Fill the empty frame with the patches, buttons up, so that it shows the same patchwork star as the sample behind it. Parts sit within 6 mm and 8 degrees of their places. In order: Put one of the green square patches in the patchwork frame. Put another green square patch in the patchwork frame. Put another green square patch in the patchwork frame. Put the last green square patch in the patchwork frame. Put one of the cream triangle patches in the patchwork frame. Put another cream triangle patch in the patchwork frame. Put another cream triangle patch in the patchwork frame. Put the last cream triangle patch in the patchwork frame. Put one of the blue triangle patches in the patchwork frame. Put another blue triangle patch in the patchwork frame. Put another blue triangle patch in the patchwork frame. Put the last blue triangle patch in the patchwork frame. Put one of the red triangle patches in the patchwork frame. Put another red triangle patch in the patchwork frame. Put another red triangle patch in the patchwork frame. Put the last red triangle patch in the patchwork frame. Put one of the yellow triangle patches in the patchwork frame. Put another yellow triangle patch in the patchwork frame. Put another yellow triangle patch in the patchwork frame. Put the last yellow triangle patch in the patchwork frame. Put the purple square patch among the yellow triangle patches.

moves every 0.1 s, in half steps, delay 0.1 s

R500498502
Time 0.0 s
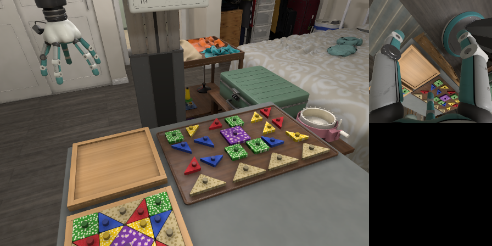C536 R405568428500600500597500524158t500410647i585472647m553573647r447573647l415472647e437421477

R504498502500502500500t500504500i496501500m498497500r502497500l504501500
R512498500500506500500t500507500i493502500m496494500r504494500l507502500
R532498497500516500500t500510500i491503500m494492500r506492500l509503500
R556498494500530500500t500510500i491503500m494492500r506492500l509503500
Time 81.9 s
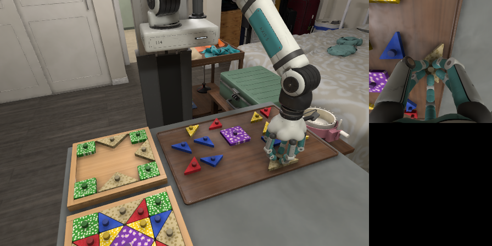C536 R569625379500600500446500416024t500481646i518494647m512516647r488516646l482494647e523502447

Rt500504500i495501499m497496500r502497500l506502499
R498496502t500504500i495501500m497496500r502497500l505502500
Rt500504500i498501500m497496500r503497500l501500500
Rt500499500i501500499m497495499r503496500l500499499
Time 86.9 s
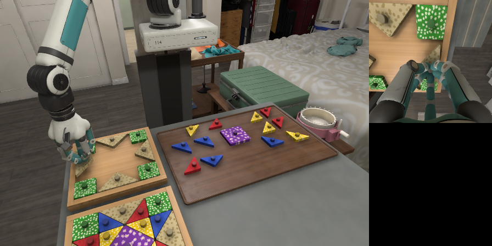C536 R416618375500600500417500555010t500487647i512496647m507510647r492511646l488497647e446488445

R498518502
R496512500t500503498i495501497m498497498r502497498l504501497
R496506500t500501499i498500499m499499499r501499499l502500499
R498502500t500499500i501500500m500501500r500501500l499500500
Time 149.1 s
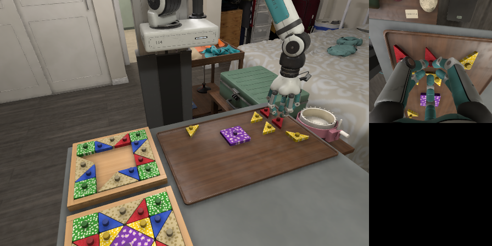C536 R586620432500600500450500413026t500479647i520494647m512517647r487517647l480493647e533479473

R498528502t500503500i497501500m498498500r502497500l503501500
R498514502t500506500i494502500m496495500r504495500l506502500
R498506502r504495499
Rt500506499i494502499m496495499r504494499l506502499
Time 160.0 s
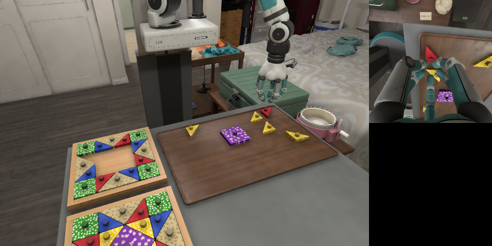C536 R580613450500600500450500413026t500479646i520494647m513517647r487517647l480494647e530468483

hold
R498512502500502500500
R498528500
R498538500
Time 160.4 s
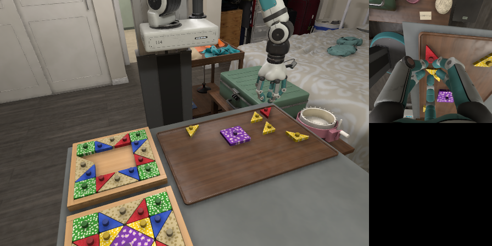C536 R579615450500600500449500414026t500479646i520494647m513517647r487517647l480494647e531470482

R498540500
R498536502
R498526502t500501501i498501500m498498500r502498500l502501500
R498514502t500505501i495502500m497496500r504495500l505502500
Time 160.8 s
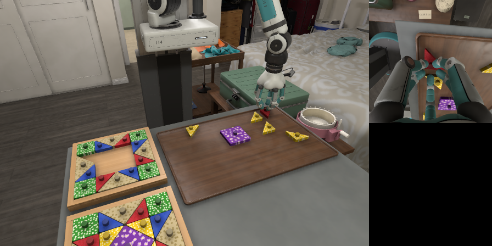C536 R580624450500600500449500414026t500479646i520494647m513517647r487517647l480494647e535475479

R498506502t500505500m497495500l505502500
R498502502t500506499i494502499m496495499r504495499l506502499
Rt500506499i494502499m496495499r504494499l506502499
Rt500505500m496495500l505501500
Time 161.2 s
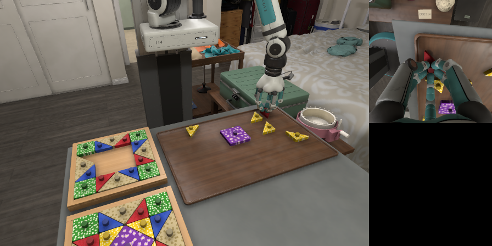C536 R580626450500600500449500414014t500485647i514496647m509512647r491512647l486496647e535476479

Rt500501500i499500500m500499500r501499500l501500500
Rt500503498i495501497m497496497r503495496l505501497
Rt500505496i492502495m495493494r505493494l508503494
R498496500
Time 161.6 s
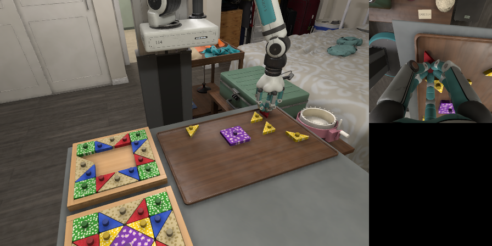C536 R580626450500600500449500414011t500486647i513496647m508511647r492510647l487496647e535475479

R498484500m496494496r505494496l507503496
R496468502m496495496
R494452502500502500500
R488444498500504500500
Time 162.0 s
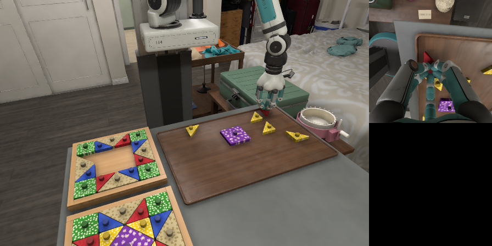C536 R579621450500600500449500414010t500487646i512496646m508510646r493510646l488496646e532471481

R468450489500514500500
R443462478500524500500
R415478467500528500500
R393492460500530500500
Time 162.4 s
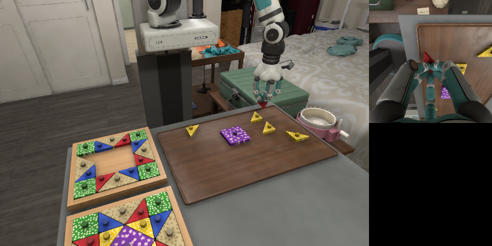C536 R571612447500600500438500421010t500487646i512496646m508510646r493510646l488496646e523464480

R381498456500532500500
R378500454500532500500
R380498454500530502500
R379498456500530502500
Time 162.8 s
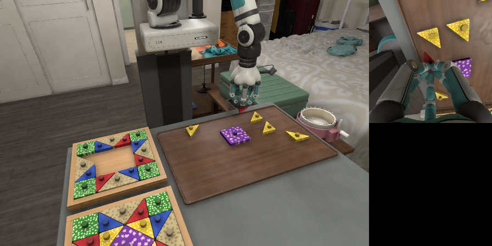C536 R548612438501600500423501436010t500487646i512496646m508510646r493510646l488496646e513461476

R380498454498530502500
R378498454498530502500
R378498454500530500500
R378498454500532500500
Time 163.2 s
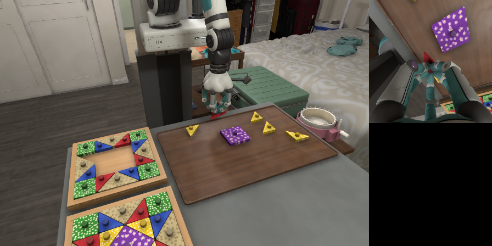C536 R522612427500600500411500455010t500487646i512496646m508510646r493510646l488496646e500459470

R378500454498532502500
R378500452498530502500
R378498452500530502500
R378498452500530502500
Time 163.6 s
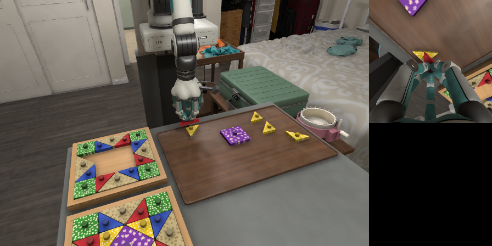C536 R492612416501600500402501481010t500487646i512496646m508510646r493510646l488496646e482460463

R378498452500530502500
R378498452500532502500
R380500454500532502500i494502497r504495497l507502496
R380498452498530502500
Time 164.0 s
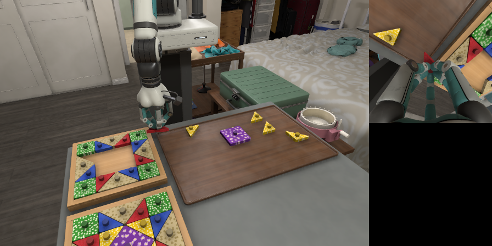C536 R469612406501600501400501502010t500487646i512496646m508510646r493510646l488496646e472462460

R378498452498530502500
R380500454500530502500
R381502456500530502500
R385506456500530502500
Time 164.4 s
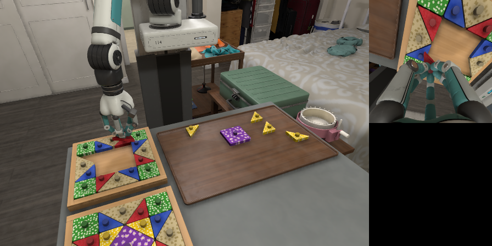C536 R439612394501600500404500528010t500487646i512496646m508510646r493510646l488496646e455470454

R399510462500530502500
R421512471498528502500
R453510482498522502500
R476506491500512500500
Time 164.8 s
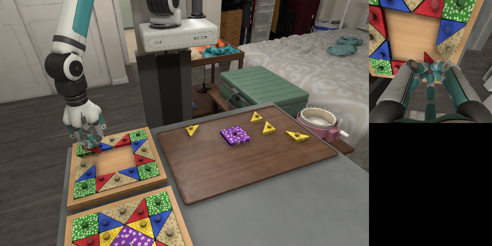C536 R418615387500600500412500548010t500487646i512496646m508510646r493510646l488496646e446479451

R492502498500504500500
hold
R502498502498500502500
hold
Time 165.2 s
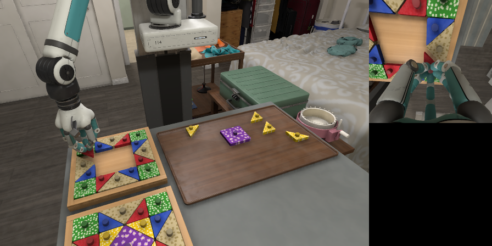C536 R416615386500600500414500551010t500487646i512496646m508510646r493510646l488496646e446479451

hold
hold
hold
R504498502
hold
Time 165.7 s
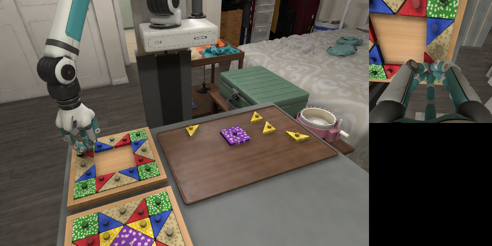C536 R417615386500600500414500551010t500487646i512496646m508510646r493510646l488496646e446479451

hold
R502498502
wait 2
R500506502
R500516502
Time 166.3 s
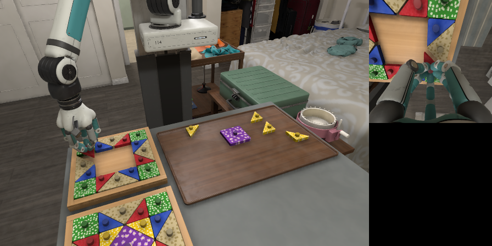C536 R417616386500600500414500551010t500487646i512496646m508510646r493510646l488496646e446480450

R502522502m497495497l506503496
R500522502
R496518502
R492512504t500504498i496502497m497496498r503496497l505502497
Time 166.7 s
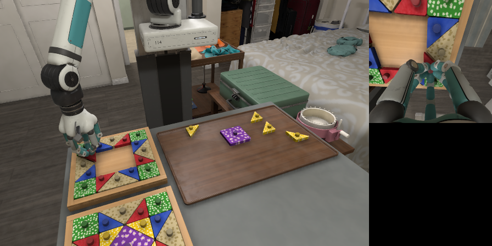C536 R417621386500600500414500551010t500487646i512496646m508510646r493510646l488496646e445483449

R494506502t500501499i498501499m499499499r501499499l502501499
R498504502t500499500i501500500m500500499r499500500l499500500
Rm500501500r500501500
Rt500499500m501501500r499501500l499500500
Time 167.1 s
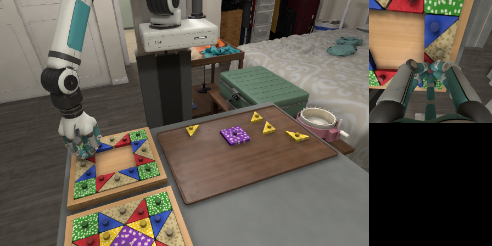C536 R416623386500600500414500551012t500486646i513496646m508512646r492511647l487496646e444484448

R500498502t500499500i501499500l499500500
Rt500498500i502499500m502502500r499502500l498499500
Ri502499500m501501500
Rm501501500r498502500
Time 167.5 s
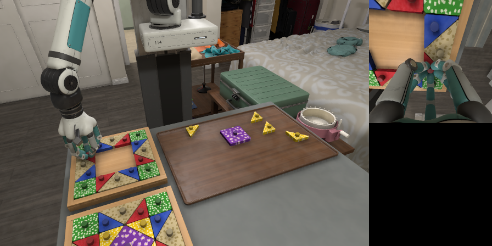C536 R416623386500600500414500551016t500484646i515495646m510513646r491513647l485495646e444484448

R500496502t500499500i502499500m501501500l498499500
R500488502t500499500
R502478502r499501500
R504466504500496500500
R510460506500488500500t500497500i502499500m501502500r499502500l498499500
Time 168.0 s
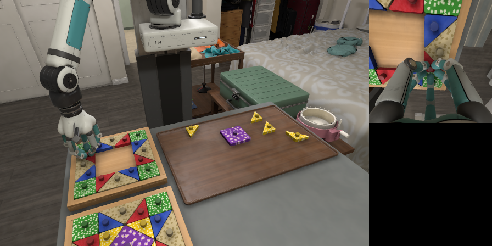C536 R416621386500600500414500551019t500483646i517494646m510514646r490514646l483495646e445482449

R531464515500468500500t500496500i503499500m502503500r498503500l497499500
R557472526500448500500
R587484537500436500500
R608494546500430500500
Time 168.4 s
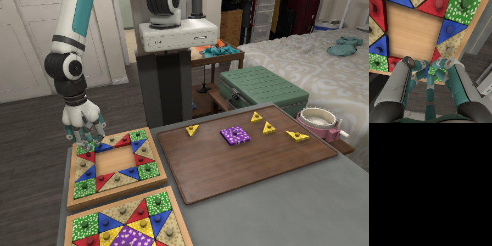C536 R425613390500600499403500524025t500479646i519494646m512516646r488517646l481494646e452473454

R620498552502428500500
R622498554502430500500
R624498554500430498500
R624498554500428498500
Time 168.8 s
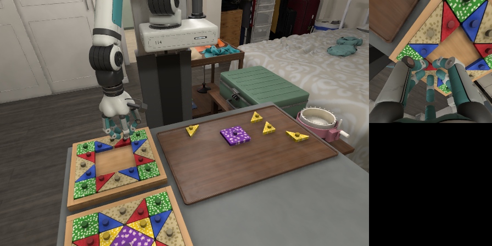C536 R448613400499600500403499476026t500479646i520493646m512517646r487517646l480494646e462466456

R622498554500428498500
R622500552500430498500
R620500552500430498500
R616500552502430500500
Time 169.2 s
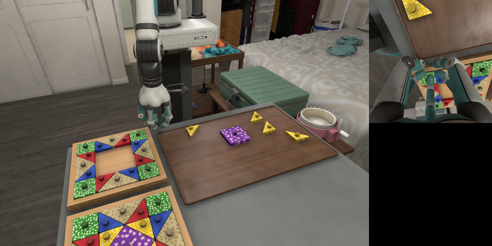C536 R475613411500600500429499429026t500479646i520493646m513517646r487517646l480494646e476461461

R602500546502430500500
R581500535500436498500
R549500522500454496500
R524500511500472498500
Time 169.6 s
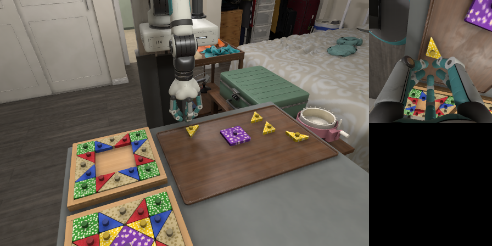C536 R499613422499600500479499402026t500479646i520493646m513517646r487517646l480494646e489459465

R508498504
hold
R498498500500500498500
hold
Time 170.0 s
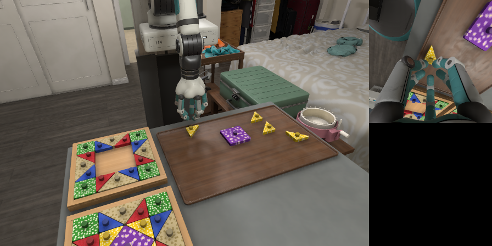C536 R501613423500600500487500401026t500479646i520493646m513517646r487517646l480494646e490459466

hold
hold
hold
R496500502
R494500502
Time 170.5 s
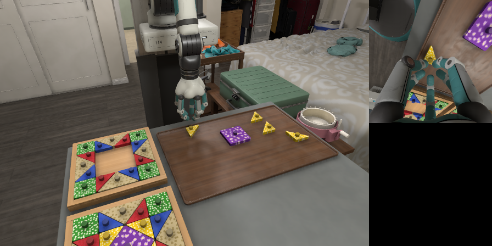C536 R501613423500600500487500401026t500479646i520493646m513517646r487517646l480494646e490459465

hold
hold
hold
R498512500
R496528500
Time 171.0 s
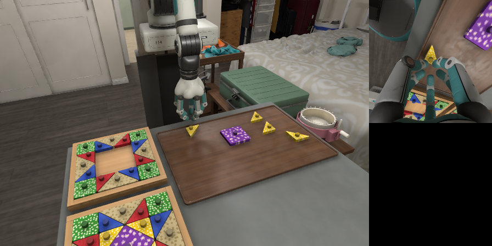C536 R501614422500600500487500401026t500479646i520493646m513517646r487517646l480494646e490459464

R496540502
R498542502500500500500
R498536504
R498526502t500501500i499500500m499500500r501499500l501500500
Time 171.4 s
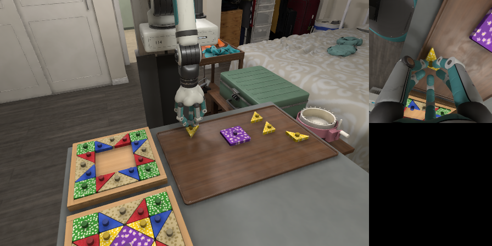C536 R500622422500600500487500401026t500479646i520493646m513517646r487517646l480494646e491465458

R498514502t500504500i496501500m497497500r503496500l504501500
R498506500
Rt500504500i496502500m498496500r503496500l504501500
R498500502t500504500i496502500m498496500r503496500l504501500
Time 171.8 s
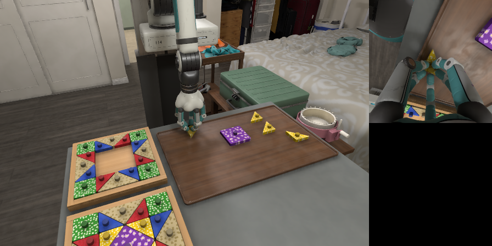C536 R500626422500600500487500401019t500482646i517494646m510515646r490514647l483494646e492467456

Rt500504500i496502500m498496500r503496500l504501500
Rt500504500i496501500m497496500r503496500l504502500
Rt500504500m497496500l504502500
Rt500499500i500500499m500501500r500500499l505502500
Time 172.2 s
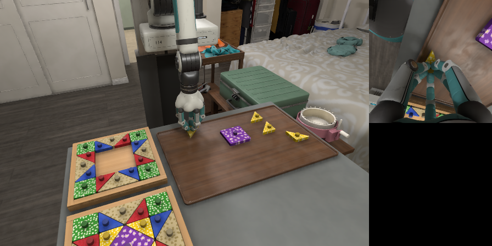C536 R500626422500600500487500401012t500486646i514496647m509512647r492511647l487495647e492467456

R498496502t500502499i495502498m497496498r504495497l504501498
R498486502t500505497i491503495m494492494r506491494l507502495
R498470500t500504498i493502497m496494496r505494496l505502496
R496454500m496496497r504495497
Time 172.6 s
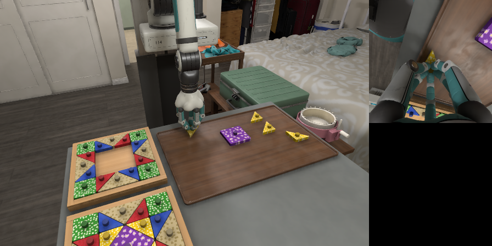C536 R500624423500600500487500401010t500487646i513496647m508511647r492510647l488496647e491465458

R490444498
R470450489
R449462478
R423480465
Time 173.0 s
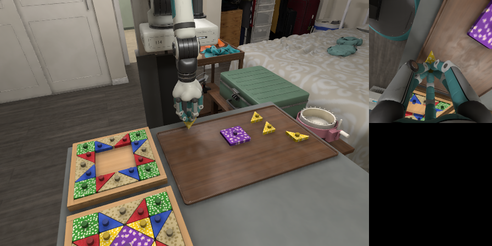C536 R497614421500600500487500401010t500487646i513495647m508511647r493510647l488496646e488459464

R401494459m497495497
R392498454t500504498i494502497r504494497
R390498454i493503496m496495497r505494496l506502497
R390498454t500505497m495494496r505493495l507502496
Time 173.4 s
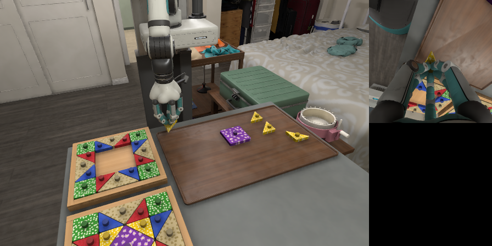C536 R475612411501600500487500401010t500487646i513496647m508511647r493510647l488496646e473461461

R390500452i492503495
R390500452
R390500452500502502500l506503496
R390502454
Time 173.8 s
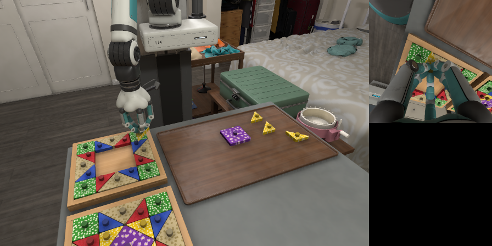C536 R451612400501600500487500401009t500487646i512496646m508511647r493509646l488496646e461466457

R393506456
R409510461
R429512470
R455510480
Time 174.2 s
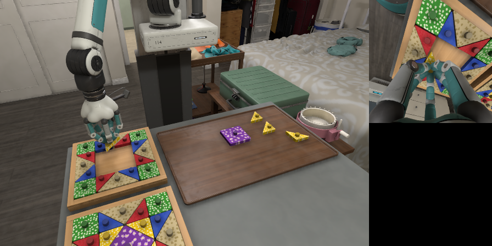C536 R429614391500600500486501401009t500487646i512496646m508511647r493509646l488496646e451475452

R478506491
R494502498
hold
Rl506502497
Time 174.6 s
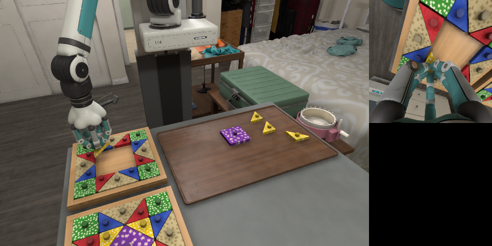C536 R424615388500600500486500401009t500487646i512496646m508511647r493509646l488496646e449476451

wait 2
R500498502
hold
R502498502
hold
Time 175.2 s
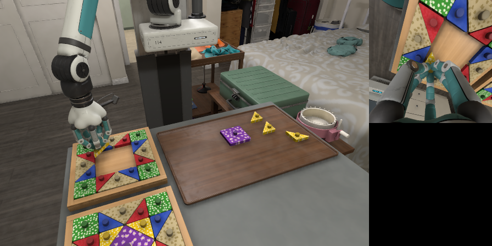C536 R424615388500600500486500401009t500487646i512496646m508511647r493509646l488496646e450476451

hold
hold
R500506502
R502516502
R502522502
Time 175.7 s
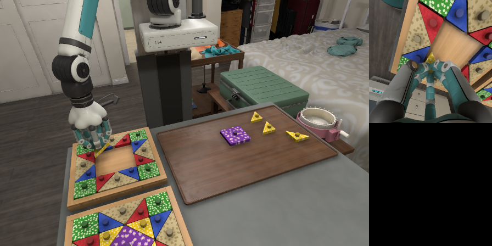C536 R425617388500600500486500401009t500487646i512496646m508511647r493509646l488496646e449477451

R500522502
R496518504
R496514504t499503498i494502497m496495497r504495497l504501498
R498508504t500501499i498501499m499498499r501498499l501500499
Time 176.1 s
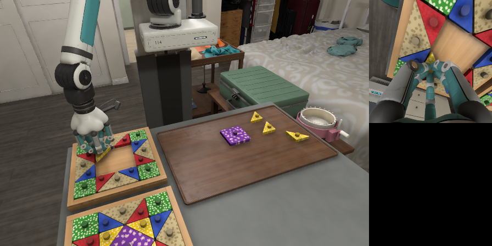C536 R424621389500600500486500401009t500487646i512496646m508511647r493509646l488496646e449480449

R500504502t500499500i501500500m500501500r500501500l499500500
Rr500501500
Rt500499500i501500500m501501500r500501500l499500500
Rm501501500r499501500
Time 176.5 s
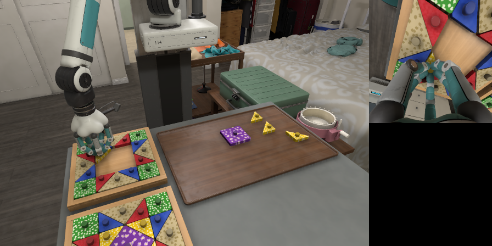C536 R424623389500600500486500401012t500486646i513495646m508512647r492510647l487495647e448481449

Rt500497500i503499500m502502500r498502500l497499500
Rt500498500
hold
R500496502m501501500r499502500
R500488502t500499500r499502500l499500500
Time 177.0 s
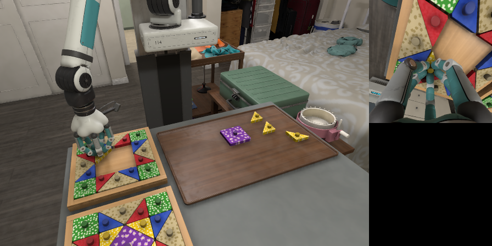C536 R424623389500600500486500401017t500483646i516494646m510514647r490512647l484494647e448481449

R500478504
R504466504
R510460504500498500500t500498501i502500500m501502500r499502500l498500500
R532464507500494500500t500497501i503499500m502503500r498503500l497499500
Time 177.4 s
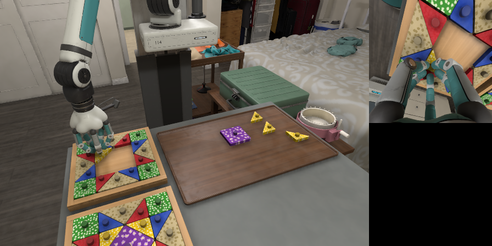C536 R424617389500600500486500401019t500482646i517494647m511514647r489514647l483494646e450476451

R556474514500490500500i503499500l497499500
R583486519500488500500t500498500r499502500
R607494522500488500500
R619498526500486500500
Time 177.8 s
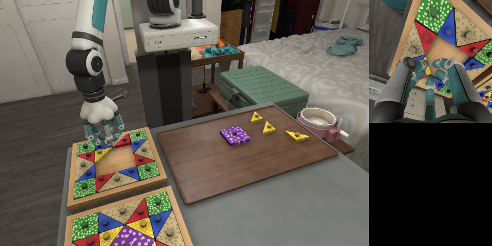C536 R439613392500600500494500400025t500480647i519494646m512517647r488517647l480494646e459470454

R621498528500486500500
R619498526500488498500
R619498526500488498500
R621498526500486498500
